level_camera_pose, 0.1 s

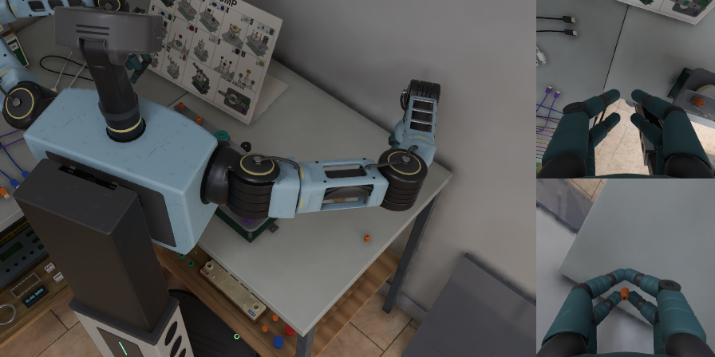R 347 1168 927, 1 100 1, -100 1 8, 0, tips 18 -6 128, 19 4 128, -19 10 131, -19 -13 131. L -330 970 1029, 0 100 0, 92 0 -40, 14, tips 19 15 131, 19 -15 131, -19 -15 131, -19 15 131. Base. Camera 1230, 0 81 59, 100 0 0
R587792482501600501400501508000t500500500i500500500m500500500r500500500 L417743507500600500592500460014t500500500i500500500m500500500r500500500 B500500500

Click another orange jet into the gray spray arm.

R570784481500600500405500469000t500499500i500499499m500492496r500509496 Li500501500
